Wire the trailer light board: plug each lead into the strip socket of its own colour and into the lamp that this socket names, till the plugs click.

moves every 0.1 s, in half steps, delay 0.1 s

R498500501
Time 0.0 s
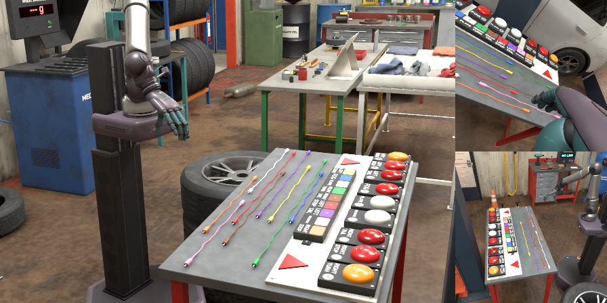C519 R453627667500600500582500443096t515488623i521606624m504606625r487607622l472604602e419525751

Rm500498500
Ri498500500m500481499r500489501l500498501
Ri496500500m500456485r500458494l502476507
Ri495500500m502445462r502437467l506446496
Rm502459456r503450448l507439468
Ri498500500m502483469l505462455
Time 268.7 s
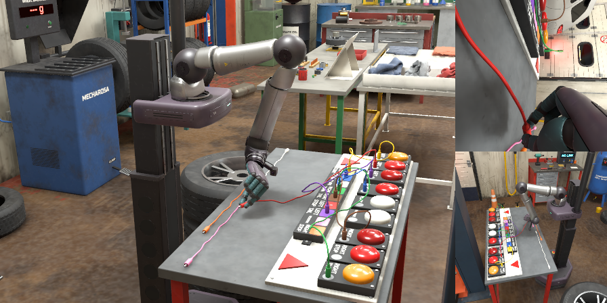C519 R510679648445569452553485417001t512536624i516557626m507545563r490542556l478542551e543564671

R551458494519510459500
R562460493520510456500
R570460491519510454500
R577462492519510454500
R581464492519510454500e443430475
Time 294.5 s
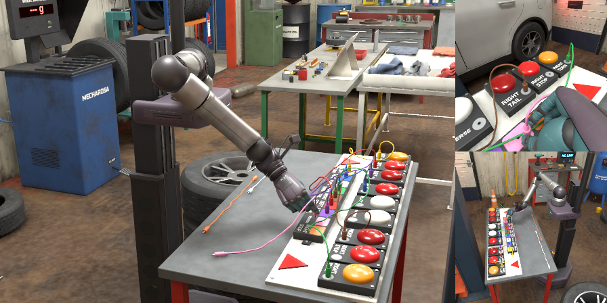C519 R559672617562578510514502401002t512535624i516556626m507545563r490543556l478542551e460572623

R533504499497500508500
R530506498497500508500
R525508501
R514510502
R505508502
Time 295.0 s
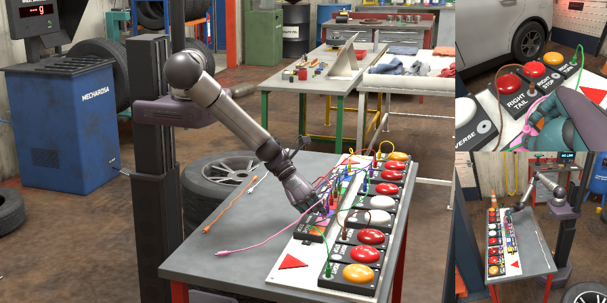C519 R564673617558581509514501401002t512535624i516556626m507545563r490543556l478542551e469571623

R495506507
R488502511
R483500515
R483498515
hold
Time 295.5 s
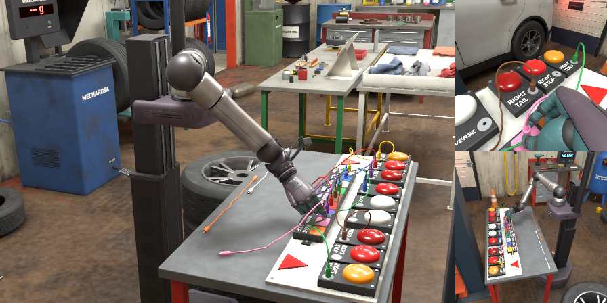C519 R563674618558581509514501401002t512535624i516556626m507545563r490543556l478542551e468571623

hold
R502498499
R507498496
R506498495
hold
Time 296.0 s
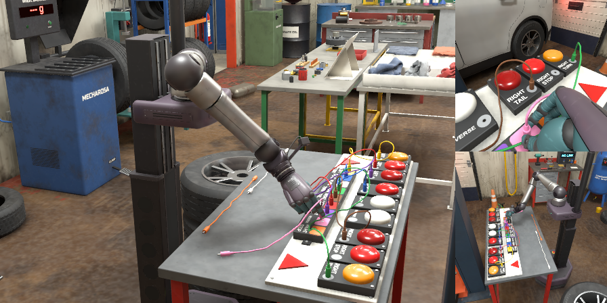C519 R563674618558581509514501401002t512535624i516556626m507545563r490543556l478542551e468571623

hold
hold
R493500508
R487500514498500501500e493506499
R487500514e493506499
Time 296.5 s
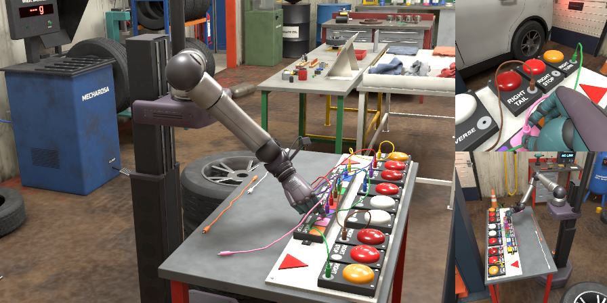C519 R563674619558581509514501401002t512535624i516556626m507545563r490543556l478542551e468571623

Re493504499
R502498499
R512498492
hold
hold
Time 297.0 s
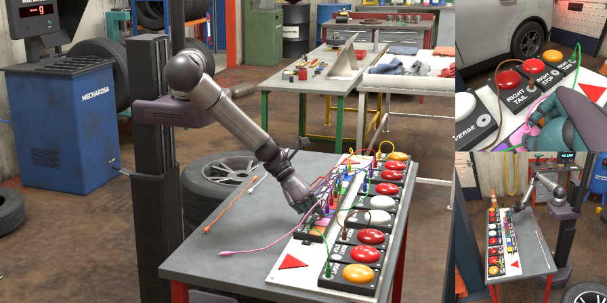C519 R563674618558581509514500401002t512535624i516556626m507545563r490543556l478542551e468572622

R502498499
hold
hold
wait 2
R498506501
R498512501
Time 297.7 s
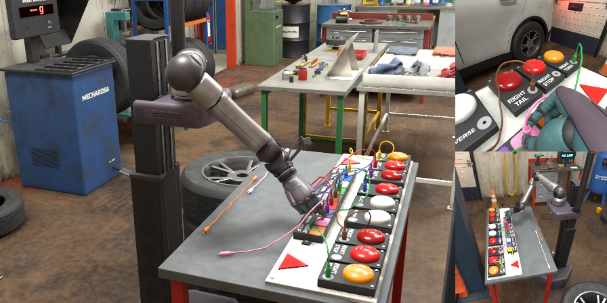C519 R564674618558581509514500401002t512535624i516556626m507545563r490543556l478542551e468572622

R496516502496500500500
R497516504490500498500
Rt503517495i503483494
R498512505t503520493i504481492
Rt503522492i504478491
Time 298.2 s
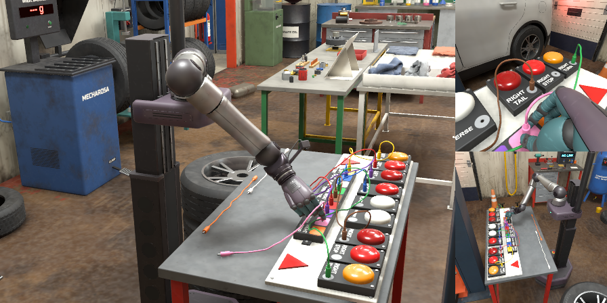C519 R563676618558581505514496401001t515535625i518557626m507545563r490543556l478542551e468575622

R499506503498500501500t502524491i502476489
Rt503526489i500474487
Rt504527489i503473487
hold
hold
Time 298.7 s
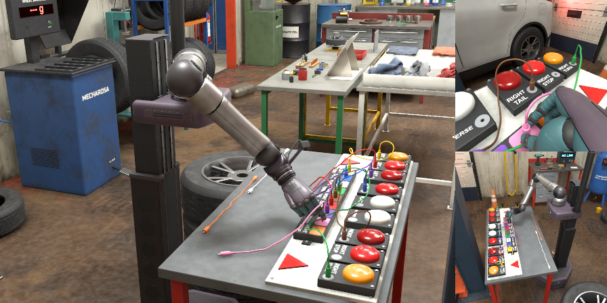C519 R563676618558581504514495401000t514535624i517556626m507545563r490543556l478542551e469575622

hold
R499504503504500498500t502514496i502486495
R498502501507500496500t500501500i500499500
R498500501509500495500t500498500i500502500
R498496501509500495500t500496500i499504500
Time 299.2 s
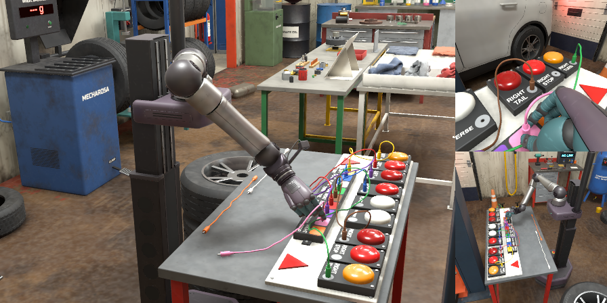C519 R563676618559580507514498401003t514534625i517558627m507545563r490543556l478542551e467575622

R499482503t501491500i499510499m500500502r500499502l500499501
R499470503t501492499m500498506r500497503l501498505
R499470503501500497500t501497499i499505499m500499504r500498506l500499504
Rm499499506r500499504l501498504
Rm499500505l500499504
